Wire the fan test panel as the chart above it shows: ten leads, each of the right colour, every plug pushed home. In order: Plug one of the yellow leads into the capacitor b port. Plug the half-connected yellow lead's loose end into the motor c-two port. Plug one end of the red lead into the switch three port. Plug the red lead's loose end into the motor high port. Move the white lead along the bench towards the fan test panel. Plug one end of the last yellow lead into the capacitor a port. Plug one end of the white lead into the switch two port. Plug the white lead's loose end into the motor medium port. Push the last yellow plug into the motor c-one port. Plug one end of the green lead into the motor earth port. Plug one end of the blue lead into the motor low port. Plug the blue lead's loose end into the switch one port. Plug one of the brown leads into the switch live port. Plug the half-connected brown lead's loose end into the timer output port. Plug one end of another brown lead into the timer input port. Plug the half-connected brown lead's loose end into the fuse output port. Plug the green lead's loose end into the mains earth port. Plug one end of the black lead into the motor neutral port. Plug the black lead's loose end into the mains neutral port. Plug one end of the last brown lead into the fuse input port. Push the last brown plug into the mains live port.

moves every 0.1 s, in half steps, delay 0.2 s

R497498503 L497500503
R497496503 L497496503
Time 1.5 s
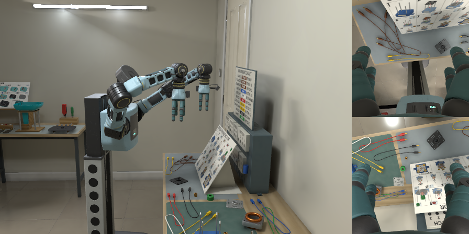C512 R509572623500600500509500600112t519434631i519566631m481566631r481434631e443544596 L546576709500600500491500400112t519566631i519434631m481434631r481566631e495555754

R497488501e504490501 L497488503e501492496
R497476501e504478501 L497476503e501478498
R497464501e502462501 L497464501e501464498
R497450503e504452501 L497452503e501452498
R497438503e503444503 L497440503e499446491
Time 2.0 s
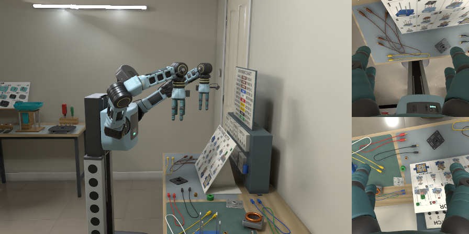C512 R509570622500600500509500600112t519434631i519566631m481566631r481434631e443541596 L546574710500600500491500400112t519566631i519434631m481434631r481566631e495553754

R497430503e506440507 L497432503e497442486
R499434504e504440506 L497434501e499444487
R499438502e503442503 L497438501e499444491
R499442502e504442501 L497442501e500444496
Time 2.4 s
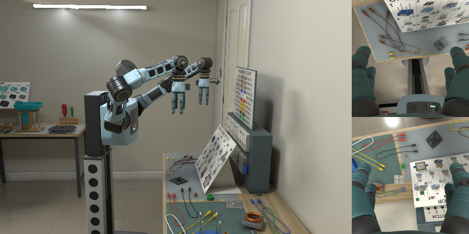C512 R509560622500600500509500600112t519434631i519566631m481566631r481434631e443532597 L546564710500600500491500400112t519566631i519434631m481434631r481566631e494544753

R497442501e504442501 L497442503e501444498
R497440503e504442501 L497440503e501444496
R497442503e502442501 L497442503e501444498
R497442503e504442501 L497442503e501444498
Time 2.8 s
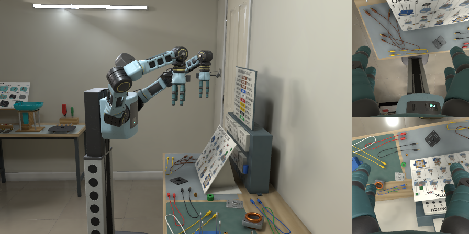C512 R509551622500600500509500600112t519434631i519566631m481566631r481434631e443523597 L546555709500600500491500400112t519566631i519434631m481434631r481566631e494534753

R497442503e504442501 L497442503e501444496
R497440503e504442501 L497442503e501444496
R497440503e503442503 L497442503e501444496
R497444503e504444501 L497446503e503446499
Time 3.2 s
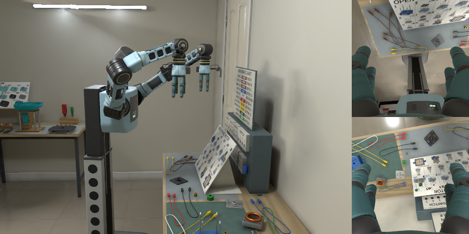C512 R509542622500600500509500600112t519434631i519566631m481566631r481434631e443514597 L546545709500600500491500400112t519566631i519434631m481434631r481566631e494525753

R499442504e504444501 L497444503e501446496
R499444504e504444501 L497444503e501446498
R499442502e504442501 L497442503e500444496
R497442501e502442501 L497442503e501444496
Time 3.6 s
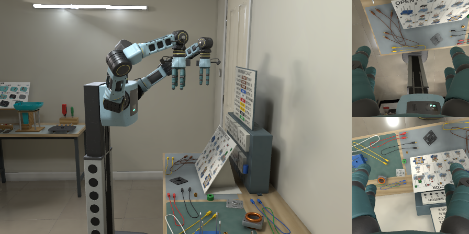C512 R509533623500600500509500600112t519434631i519566631m481566631r481434631e443505597 L546537709500600500491500400112t519566631i519434631m481434631r481566631e494516753

R497442503e502442501 L497444503e501444498
R497446503e503444499 L497446503e502446501
R497454503e501446496 L497454503e504448508
R497464503e501456496 L497464503e505458508
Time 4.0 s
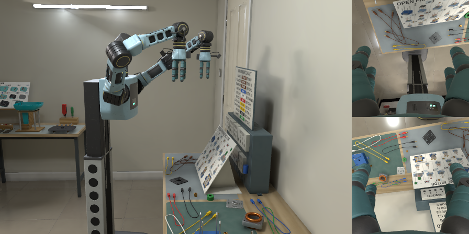C512 R509524622500600500509500600112t519434631i519566631m481566631r481434631e443496597 L546528709500600500491500400112t519566631i519434631m481434631r481566631e494507753

R497476501 L497478503
hold
hold
hold
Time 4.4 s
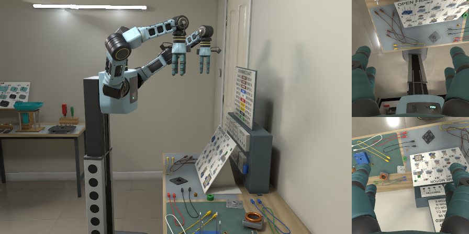C512 R509518623500600500509500600112t519434631i519566631m481566631r481434631e442491596 L546522709500600500491500400112t519566631i519434631m481434631r481566631e495502755

R497498503
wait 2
B501499500
B504493502
B509484505
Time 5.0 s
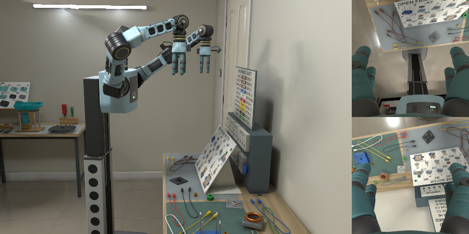C512 R509518622500600500509500600112t519434631i519566631m481566631r481434631e443490596 L546522709500600500491500400112t519566631i519434631m481434631r481566631e495502754

B515474508
B521465510
B526456513
B530450515
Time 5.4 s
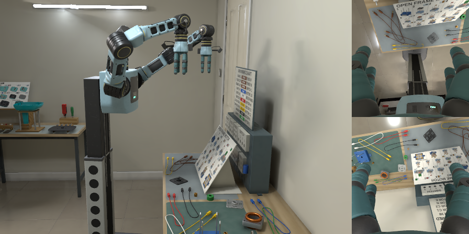C512 R514518618500600500507500600112t519434631i519566631m481566631r481434631e450490586 L549522705500600500493500400112t519566631i519434631m481434631r481566631e499502745

B533445516
B534443517
B534442518
B534443517
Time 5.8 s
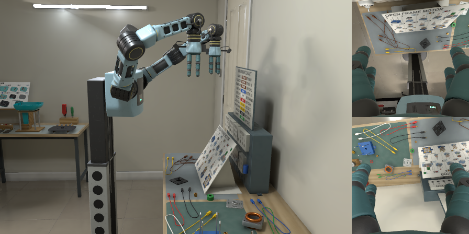C512 R529518598500600500503500600112t519434631i519566631m481566631r481434631e467490565 L561522687500600500497500400112t519566631i519434631m481434631r481566631e508502726

B533446516
B529451515
B525457513
B520465510
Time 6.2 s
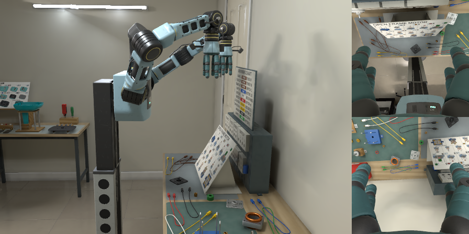C512 R546518578500600500498500600112t519434631i519566631m481566631r481434631e485490543 L574522669500600500502500400112t519566631i519434631m481434631r481566631e518502707

B515474507
B509485505
hold
hold
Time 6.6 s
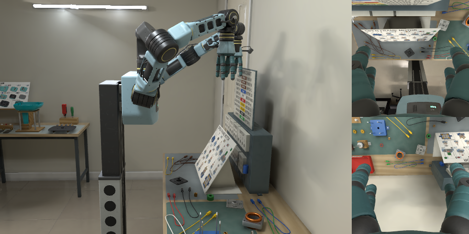C512 R557518568500600500495500600112t519434631i519566631m481566631r481434631e494490533 L582522659500600500505500400112t519566631i519434631m481434631r481566631e524501698

hold
hold
hold
hold
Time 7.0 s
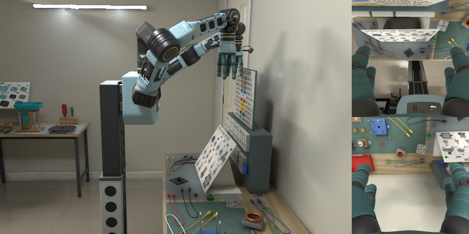C512 R556518569500600500495500600112t519434631i519566631m481566631r481434631e494490533 L581522661500600500505500400112t519566631i519434631m481434631r481566631e524502697

hold
hold
hold
hold
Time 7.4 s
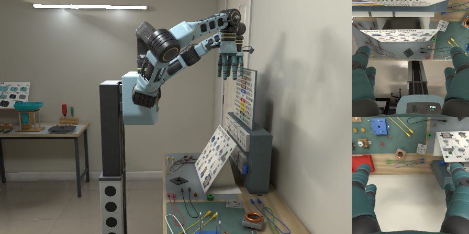C512 R557518568500600500495500600112t519434631i519566631m481566631r481434631e494490533 L582522659500600500505500400112t519566631i519434631m481434631r481566631e524502697

hold
hold
L492514504500490500500t500498500i500502500m500502500r500497500
L486530510502478501500t500488500i500512500m500512500r500488500e495498537
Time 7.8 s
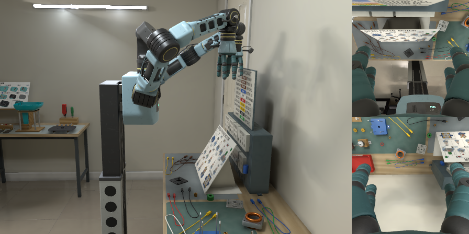C512 R557518569500600500495500600112t519434631i519566631m481566631r481434631e494490533 L581522660500600500505500400112t519566631i519434631m481434631r481566631e524502697

L477556517502460501500t500488500i500512500m500512500r500488500e492502561
L468578524504444501500t500489500i500511500m500511500r500489500
L458598527504432501500t500489500i500511500m500511500r500489500
L453608529506422502500t500489500i500511500m500511500r500489500
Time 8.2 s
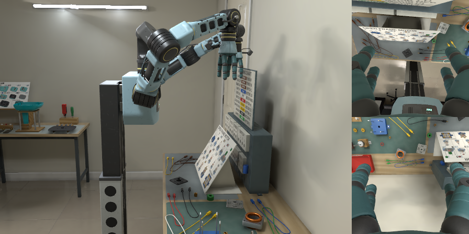C512 R557518568500600500495500600112t519434631i519566631m481566631r481434631e494490533 L580527661500600501518501402095t519555631i519444631m481444631r481556631e523502705

L451616529505418504500t500489500i500511500m500511500r500489500
L449618528504416506500t500489500i500511500m500511500r500489500
L448620525504416506500t500489500i500511500m500511500r500489500
L448618525504416508500t500489500i500511500m500511500r500489500e488524549
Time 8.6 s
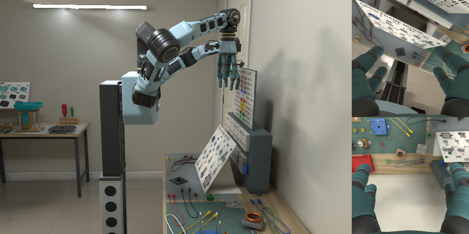C512 R557518568500600500495500600112t519434631i519566631m481566631r481434631e494490533 L573545665498600504557504418070t519542631i519456631m481456631r481544631e521506718

L450620524504416508500t500494500i500512500m500512500r500488500e494532545
L455622524503416510500t500495500i500505500m500505500r500495500
L462624522503418510500t500496500i500505500m500505500r500495500
L473626520502420511500t500495499i500506499m500506499r500494499
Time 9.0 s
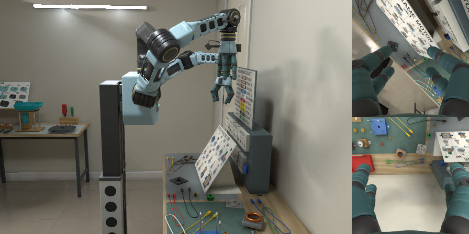C512 R557518568500600500495500600112t519434631i519566631m481566631r481434631e494490533 L565564669493600504587508452046t519531631i519469632m481469632r481531632e520510726

L500626517503428514500t500489497i500516496m500516496r500484496
L528622517503438516500t500499500i500502500m500502500r500499500
L562604512502458518500
L584584510501474515500t500505501i500494501m500494501
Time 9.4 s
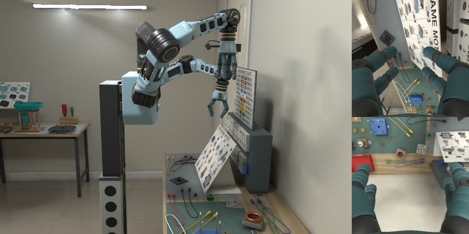C512 R557518569500600500495500600112t519434631i519566631m481566631r481434631e494490533 L562584672485599501599515493028t519523630i519478630m481478630r481522630e522518728

L583560507500488513500
L568542506499496508500i500498500m500498500
L542522503499500504500
hold
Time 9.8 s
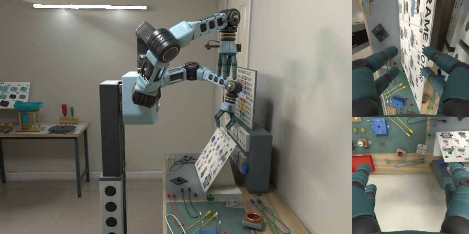C512 R557518568500600500495500600112t519434631i519566631m481566631r481434631e494490533 L574598673475597498596525508037t519527631i519474631m481474631r481527631e530527719

L506500500
hold
hold
hold
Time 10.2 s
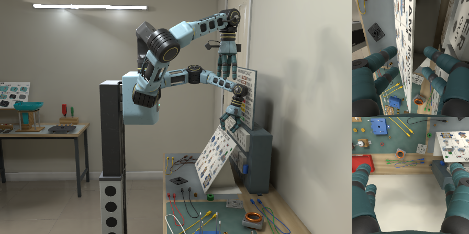C512 R557518568500600500495500600112t519434631i519566631m481566631r481434631e494490533 L578600673474597498596526508038t519527631i519473631m481473631r481527631e531529717

L498510495t500498500i500504499m500504499r500496499
L494522487t500493499i500511498m500511498r500488497
L489534479t500497500i500505499m500505499r500494499
L486540474499502497500t500501501i500498501m500498501r500502501
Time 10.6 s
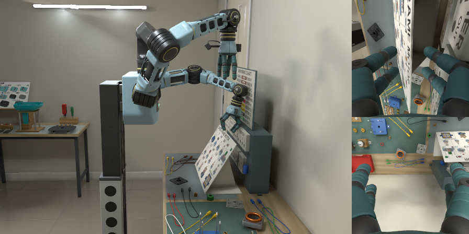C512 R557518568500600500495500600112t519434631i519566631m481566631r481434631e494490533 L579601673474597498596526508035t519526631i519475631m481475631r481526631e531529716

L486546474t500503501r500508502
L491550473499502502500t500503500r500508501
L491544473r500503500
L488536476
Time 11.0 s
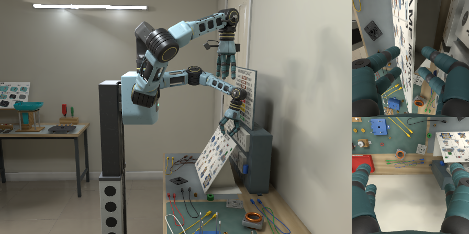C512 R556518568500600500495500600112t519434631i519566631m481566631r481434631e495490533 L577607669475597498597525507033t519525631i519476631m481476631r481524631e532532714

L489522483
L490510492
L494504498
hold
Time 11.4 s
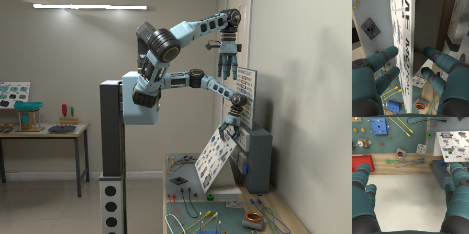C512 R557518568500600500495500600112t519434631i519566631m481566631r481434631e494490533 L576612665474597498596526507035t519526631i519475631m481475631r481526631e533535712

hold
Lt500495500i500505500m500505500r500495500
hold
Li500505500m500506500r500495500
